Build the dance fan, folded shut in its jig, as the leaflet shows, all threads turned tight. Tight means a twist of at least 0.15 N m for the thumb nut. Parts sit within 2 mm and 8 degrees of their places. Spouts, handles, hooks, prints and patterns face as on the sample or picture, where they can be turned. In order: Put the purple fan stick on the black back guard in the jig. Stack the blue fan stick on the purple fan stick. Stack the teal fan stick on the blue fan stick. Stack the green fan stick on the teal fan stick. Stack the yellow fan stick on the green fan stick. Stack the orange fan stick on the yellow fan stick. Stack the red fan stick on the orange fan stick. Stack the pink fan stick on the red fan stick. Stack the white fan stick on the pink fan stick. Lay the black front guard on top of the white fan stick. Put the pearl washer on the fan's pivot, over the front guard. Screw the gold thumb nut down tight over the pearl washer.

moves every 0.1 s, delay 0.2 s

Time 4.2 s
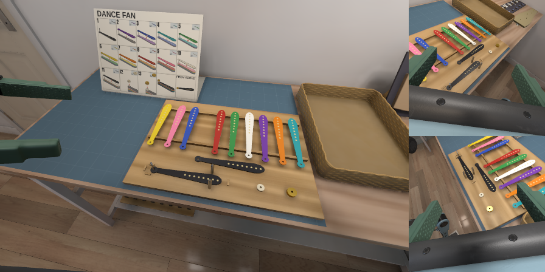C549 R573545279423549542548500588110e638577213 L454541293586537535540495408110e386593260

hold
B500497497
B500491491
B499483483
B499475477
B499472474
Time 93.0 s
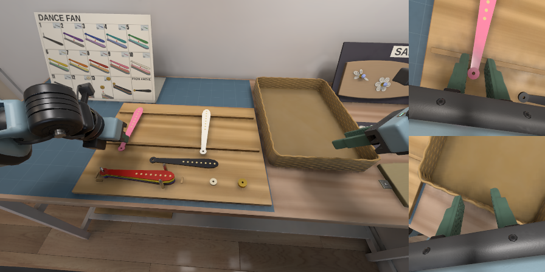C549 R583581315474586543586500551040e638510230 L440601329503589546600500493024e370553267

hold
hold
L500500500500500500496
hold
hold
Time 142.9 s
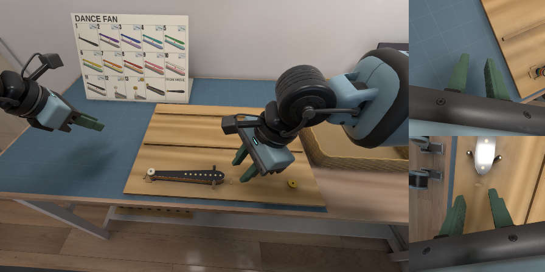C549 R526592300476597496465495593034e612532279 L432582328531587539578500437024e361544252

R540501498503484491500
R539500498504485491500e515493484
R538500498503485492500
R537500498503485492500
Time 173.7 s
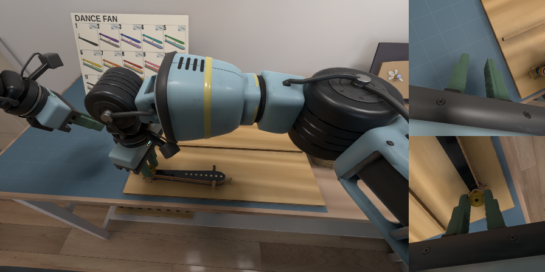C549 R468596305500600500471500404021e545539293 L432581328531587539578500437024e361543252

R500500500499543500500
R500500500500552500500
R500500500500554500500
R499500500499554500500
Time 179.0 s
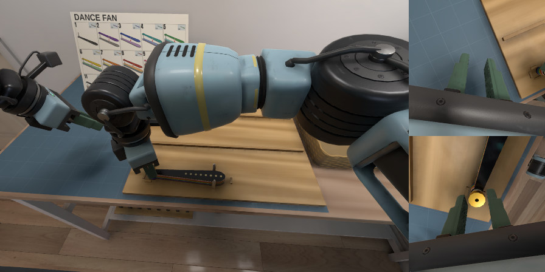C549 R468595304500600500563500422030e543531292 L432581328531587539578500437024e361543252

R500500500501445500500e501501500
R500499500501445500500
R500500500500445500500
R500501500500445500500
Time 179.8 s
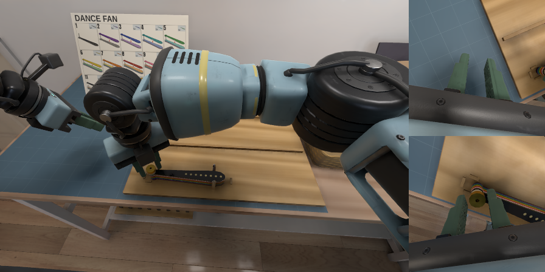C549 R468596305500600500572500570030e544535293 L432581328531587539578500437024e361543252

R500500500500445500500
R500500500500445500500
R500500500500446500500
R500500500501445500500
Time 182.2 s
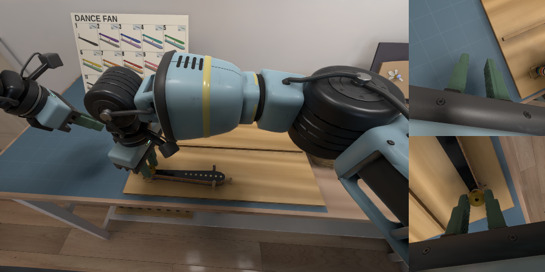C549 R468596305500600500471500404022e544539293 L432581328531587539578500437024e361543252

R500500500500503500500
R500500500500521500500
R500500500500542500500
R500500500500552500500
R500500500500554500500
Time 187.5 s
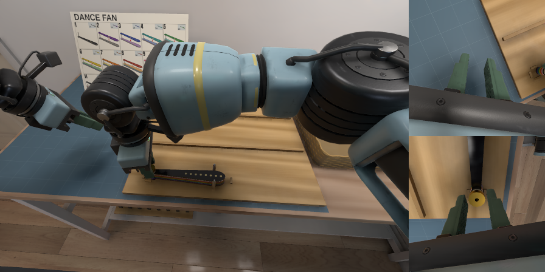C549 R468595304500600500514500401029e543529292 L432581328531587539578500437024e361543252

R500500500500465500500
R500500500500450500500
R500500500500446501500e501503501
R500500500500446500500
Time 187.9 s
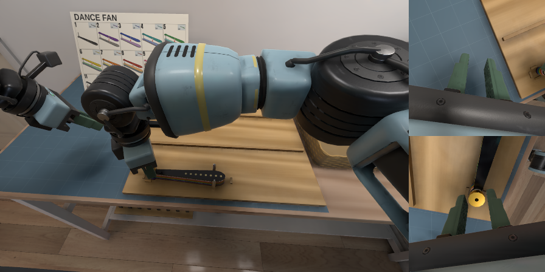C549 R468595304500600500556500417029e543531292 L432581328531587539578500437024e361543252

R500500500501446500500
R500500500500445500500
R500500500500445500500
R500500500501445500500
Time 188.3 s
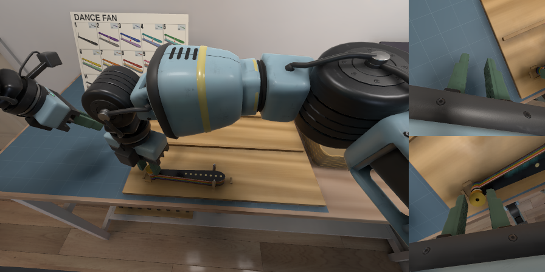C549 R468595304500600500599500485029e544533292 L432581328531587539578500437024e361543252

R500500500501445500500
R500500500500445500500
R500500500500445500500
R500500500500446500500
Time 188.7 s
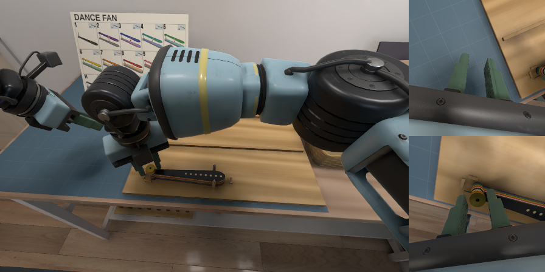C549 R468595304500600500570500571029e544535293 L432581328531587539578500437024e361543252

R500500500500445500500e499500500
R500500500500445500500
R500500500500446500500
R500500500500445500500
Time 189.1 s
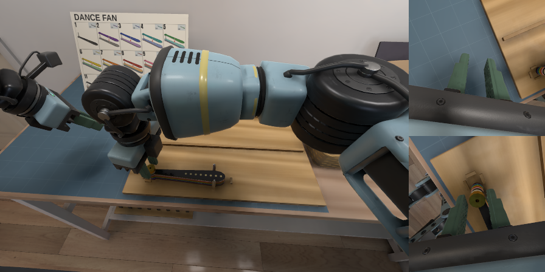C549 R468595304500600500494500600029e544535293 L432581328531587539578500437024e361543252

R500500500500445500500
R500500500501445501500
R500500500501445501500
R500500500500445500500
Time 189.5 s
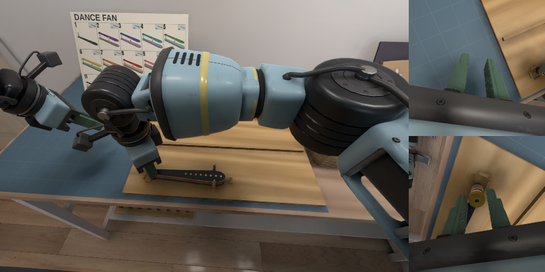C549 R468595304500600500429500571029e544537293 L432581328531587539578500437024e361543252

R500500500500446499500
R500500500500445500500
R500500500500445500500e499499500
R500500500501446500500
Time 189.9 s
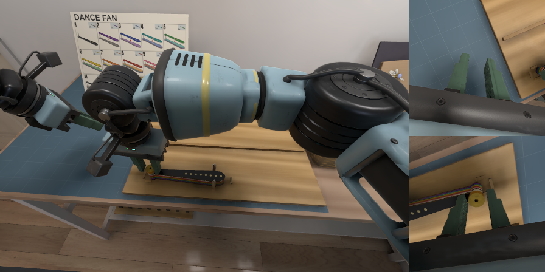C549 R468595304500600500400500494029e544538293 L432581328531587539578500437024e361543252

R500500500501446500500
R500500500500445500500
R500500500500445500500
R500500500500458500500
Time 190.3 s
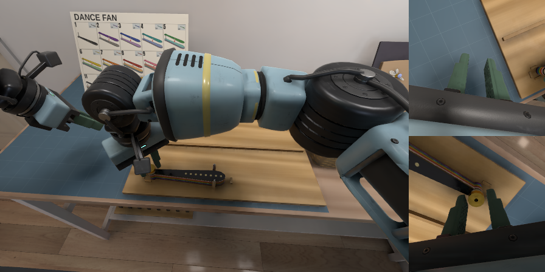C549 R468595304500600500445500416029e544538293 L432581328531587539578500437024e361543252

R500500500500480500500
hold
hold
R500500500500500500495
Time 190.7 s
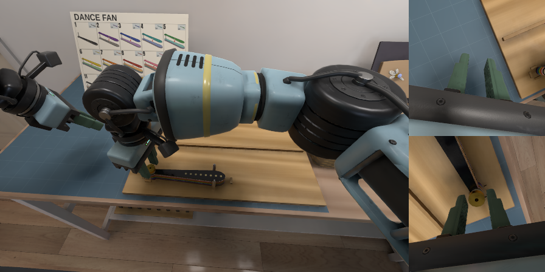C549 R468595304500600500471500404029e544539293 L432581328531587539578500437024e361543252

hold
R500500500500500500495
hold
R500500500501500500495
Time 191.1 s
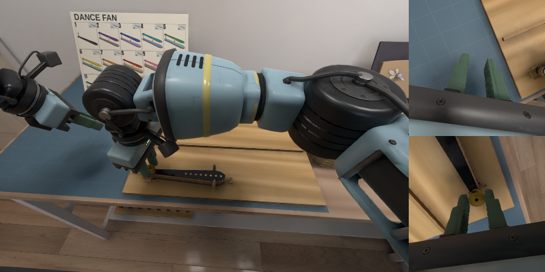C549 R468595304500600500471500404022e544539293 L432581328531587539578500437024e361543252

hold
R500500500500513500500
R500500500499535500500
R500500500499549500500
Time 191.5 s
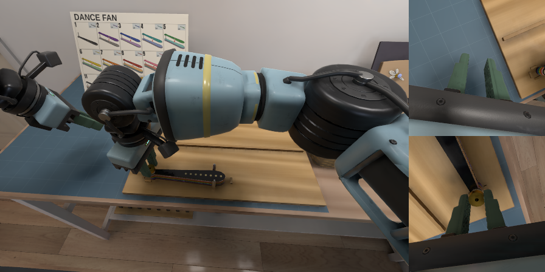C549 R468595304500600500457500410021e544538293 L432581328531587539578500437024e361543252

R500500500500554500500
R500500500500555500500
R500500500499555500500e500494499
R500500500499555500500
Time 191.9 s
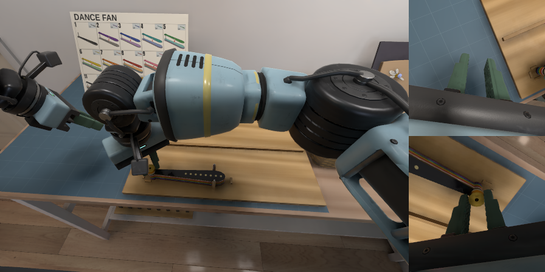C549 R468595305500600500405500469021e544538293 L432581328531587539578500437024e361543252

R500500500499555499500
R500500499499542499500
R500500499500520500500
R500500499500506500500
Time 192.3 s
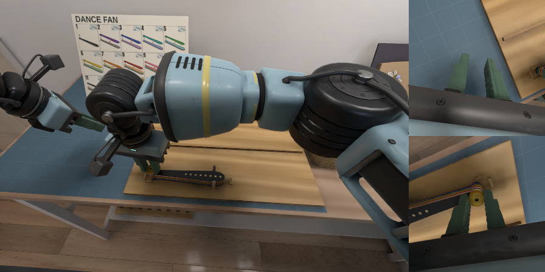C549 R468597305500600500407500536021e544538293 L432582328531587539578500437024e361543252

hold
hold
R500500499499513500500
R500500499499525500500
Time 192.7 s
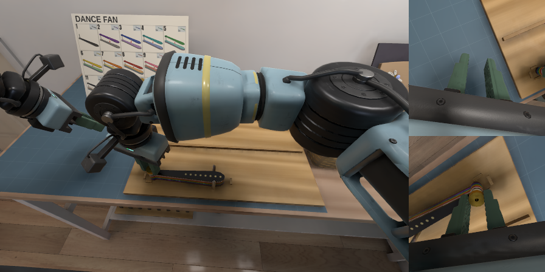C549 R468597305500600501408499540021e544538293 L432582328531587539578500437024e361543252

R500500499499530500500
R500500499499529500500
R500500499499518500500
hold
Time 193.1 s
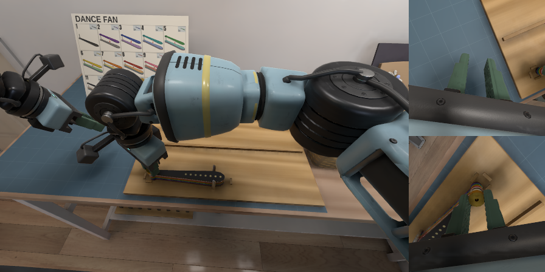C549 R468597305500600501429500570021e544537293 L432582328531587539578500437024e361543252

hold
R500500499499501500519
hold
hold
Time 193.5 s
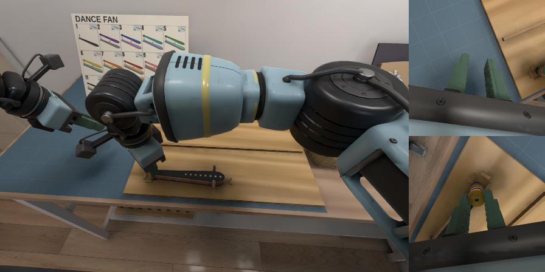C549 R468597305500600500433500574038e544538293 L432582328531587539578500437024e361543252

hold
R500498501
R500490500
R501479500
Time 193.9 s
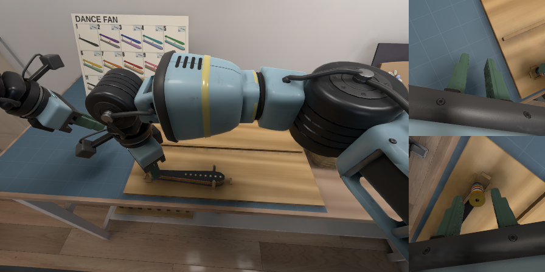C549 R468596305500600500433500574040e544537293 L432582328531587539578500437024e361543252

R509469500
R519465499
R529468498
R535476497
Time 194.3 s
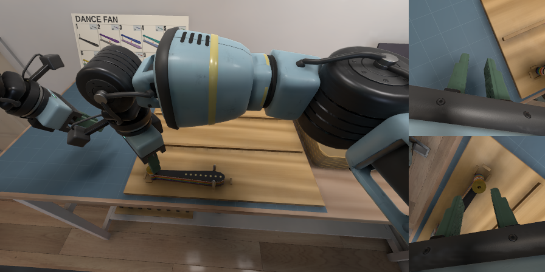C549 R472584305500600500433500574040e549531293 L432582328532587539578500437024e361543252

R531483498
R521488499
R510494499500500499500
hold
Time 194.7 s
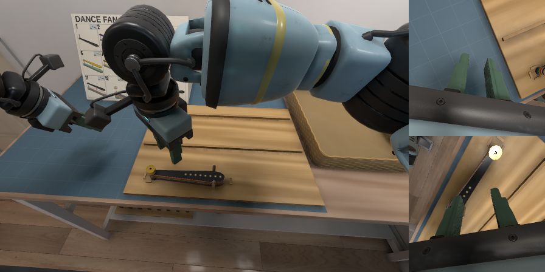C549 R485576304499600500433500574040e561527294 L432582328531587539578500437024e361543252

hold
hold
hold
hold
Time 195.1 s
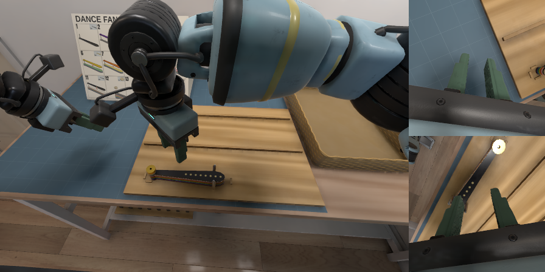C549 R486575303500600500433500574040e561526294 L432582328531587539578500437024e361543252

hold
hold
hold
hold
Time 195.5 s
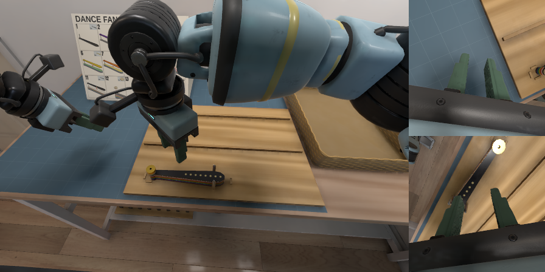C549 R486575303500600500433500574040e561526294 L432582328531587539578500437024e361543252

hold
hold
hold
hold
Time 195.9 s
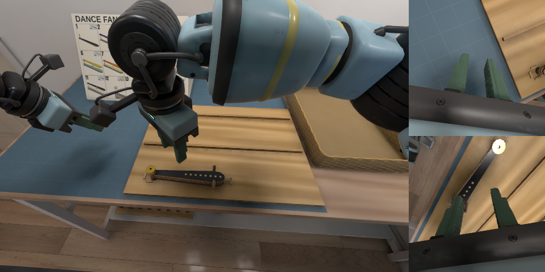C549 R486575303500600500433500574040e561526294 L432582328531587539578500437024e361543252

done
